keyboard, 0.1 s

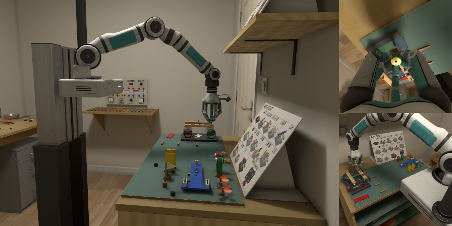R 242 243 1386, 0 100 -1, -100 0 -7, 19, tips 0 -17 146, 18 -6 147, 11 15 147, -10 14 146, -15 -5 146. Base. Camera 1245, 0 15 99, 100 -1 0

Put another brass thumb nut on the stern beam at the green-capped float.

> d1 f2 w1 x15
